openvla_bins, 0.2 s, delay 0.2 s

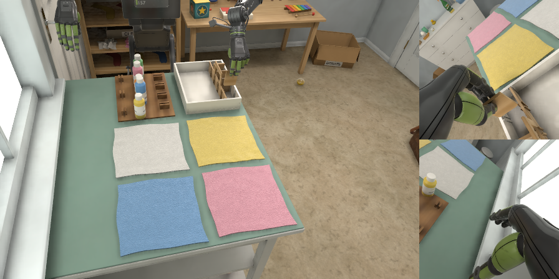R -498 -375 1214, -7 71 70, 18 70 -69, 96, tips 15 -12 123, 21 106 124, 4 106 125, -13 107 122, -28 104 102. L 94 -280 1338, -10 74 67, -17 -67 72, 0, tips 15 -40 123, 22 -55 125, 4 -54 125, -10 -43 56, -22 -42 51. Base. Camera 1682, 7 -71 -70

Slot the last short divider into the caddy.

128 128 128 128 128 128 255 128 128 128 128 128 128 128 128 128 128 128 128 128 128 128 128 128 128 128 128 128 1 128 128 128 128 128 128 128 128 128 128 128 128 128 128 128 128 128 128
